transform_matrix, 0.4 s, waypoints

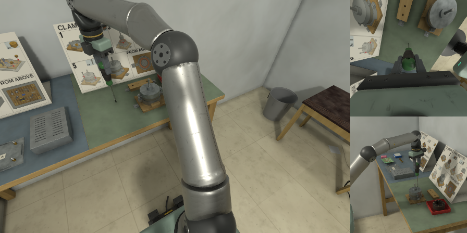R 639 67 176, 0 1 -100, -91 -42 -1, 31. Base. Camera 1 112 540, 59 -33 -74, -48 -88 0
matrix: 0.419 -0.908 0.003 0.639 -0.908 -0.419 0.005 0.067 -0.003 -0.005 -1.000 0.176; gripper: 0.031
base: 0.000 0.000 0.000

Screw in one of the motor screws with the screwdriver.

matrix: 0.566 -0.824 -0.002 0.632 -0.824 -0.566 0.002 0.055 -0.003 0.001 -1.000 0.209; gripper: 0.023
